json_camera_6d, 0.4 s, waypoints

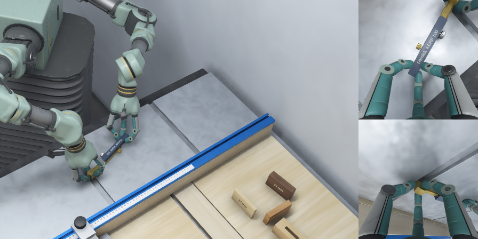R -271 164 1817, 14 60 78, 51 -72 46, 19, tips 0 -16 147, 16 9 146, -16 9 147. L -184 55 1921, -13 90 41, -86 10 -50, 16, tips 0 14 145, 18 -10 146, -12 -7 144. Camera 1540, 14 -64 -76
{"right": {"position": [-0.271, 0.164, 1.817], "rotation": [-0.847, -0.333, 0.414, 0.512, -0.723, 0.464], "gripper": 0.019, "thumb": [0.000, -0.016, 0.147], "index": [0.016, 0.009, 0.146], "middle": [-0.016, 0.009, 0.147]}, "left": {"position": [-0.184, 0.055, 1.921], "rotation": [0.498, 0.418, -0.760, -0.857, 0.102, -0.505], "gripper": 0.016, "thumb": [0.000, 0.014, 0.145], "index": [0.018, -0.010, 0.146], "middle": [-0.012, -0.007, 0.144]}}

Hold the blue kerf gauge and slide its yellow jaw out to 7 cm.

{"right": {"position": [-0.271, 0.164, 1.817], "rotation": [-0.847, -0.334, 0.414, 0.512, -0.723, 0.463], "gripper": 0.011, "thumb": [0.000, -0.012, 0.145], "index": [0.012, 0.007, 0.145], "middle": [-0.012, 0.007, 0.145]}, "left": {"position": [-0.184, 0.055, 1.921], "rotation": [0.502, 0.417, -0.758, -0.854, 0.105, -0.509], "gripper": 0.001, "thumb": [0.001, 0.009, 0.143], "index": [0.000, 0.001, 0.136], "middle": [-0.004, -0.010, 0.142]}}
